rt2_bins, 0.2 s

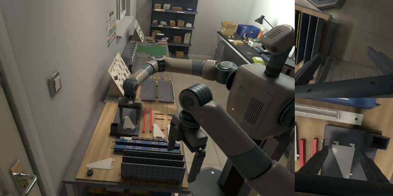R 597 -386 81, 0 0 -100, 91 -41 0, 84. L 593 162 329, 0 0 -100, 0 100 0, 128. Base. Camera 907 524 861, -36 -77 -53, -92 38 7

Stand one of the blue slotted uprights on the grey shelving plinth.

0 128 128 129 128 128 128 87 128 128 128 128 128 128 0 128 128 128
